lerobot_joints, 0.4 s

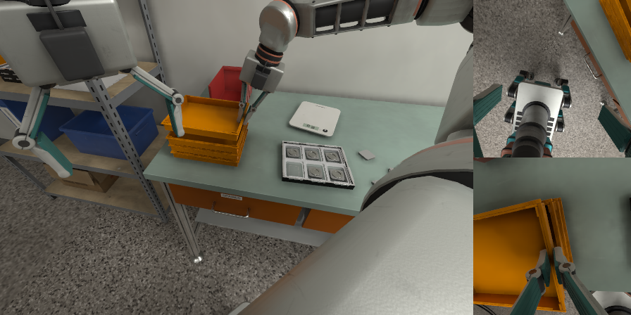R joints -33 124 40 109 -85 71 -117, 569 -342 134, 22 21 -95, -68 -67 -30, 7. L joints 127 8 -85 94 -100 119 -131, 418 -27 268, 0 0 -100, 0 -100 0, 144. Torso joints 226. Camera 148 -45 464, 60 -39 -70, -54 -84 0
{"right_j1.pos": -32.9, "right_j2.pos": 124.0, "right_j3.pos": 40.1, "right_j4.pos": 108.6, "right_j5.pos": -84.7, "right_j6.pos": 71.0, "right_j7.pos": -116.8, "right_grip.pos": 5, "left_j1.pos": 127.0, "left_j2.pos": 7.5, "left_j3.pos": -84.6, "left_j4.pos": 93.8, "left_j5.pos": -99.5, "left_j6.pos": 118.9, "left_j7.pos": -130.6, "left_grip.pos": 100, "t1.pos": 226.5}

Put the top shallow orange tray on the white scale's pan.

{"right_j1.pos": -29.7, "right_j2.pos": 124.5, "right_j3.pos": 41.0, "right_j4.pos": 107.0, "right_j5.pos": -82.9, "right_j6.pos": 75.1, "right_j7.pos": -119.4, "right_grip.pos": 0, "left_j1.pos": 127.2, "left_j2.pos": 7.5, "left_j3.pos": -84.5, "left_j4.pos": 93.7, "left_j5.pos": -99.5, "left_j6.pos": 119.0, "left_j7.pos": -130.6, "left_grip.pos": 100, "t1.pos": 225.6}
